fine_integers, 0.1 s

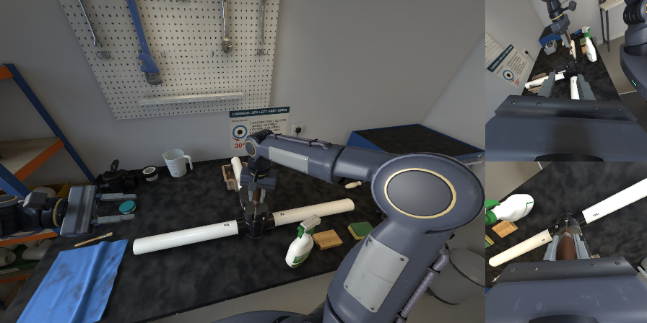R 431 -157 282, 1 0 -100, 39 92 0, 27. L 403 210 374, 14 -94 -30, -88 3 -48, 42. Base. Camera 55 -18 744, 78 -18 -60, -23 -97 0
43116,-15687,28182,6164,30703,3,2736,40291,21002,37425,12193,-18151,14476,4218,0,0,0

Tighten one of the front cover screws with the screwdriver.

42978,-15661,26967,14224,28097,-46,0,40346,20991,37424,12214,-18144,14474,4218,-2,2,0
